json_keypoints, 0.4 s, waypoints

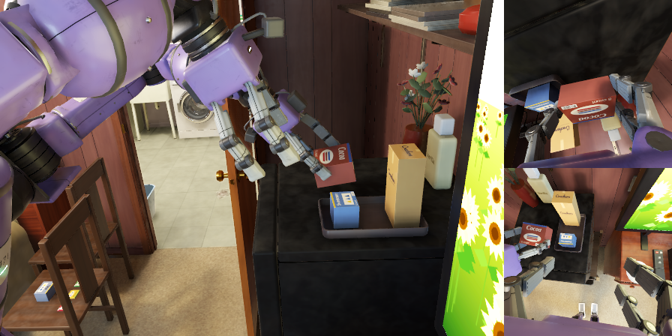R 616 -90 1360, 48 6 -88, -19 -97 -17, 118. L 723 121 1229, 65 -9 -75, 19 98 5, 91. Camera 576 -625 1565, 0 91 -41, 100 -4 -9
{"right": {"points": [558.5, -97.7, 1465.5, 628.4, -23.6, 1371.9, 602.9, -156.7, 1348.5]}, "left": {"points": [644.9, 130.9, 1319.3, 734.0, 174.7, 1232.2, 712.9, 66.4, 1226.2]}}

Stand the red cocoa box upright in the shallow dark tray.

{"right": {"points": [618.8, -48.8, 1476.7, 678.4, 42.4, 1389.0, 637.7, -87.6, 1343.6]}, "left": {"points": [617.5, 135.9, 1315.9, 729.9, 166.4, 1254.7, 698.0, 64.3, 1240.4]}}
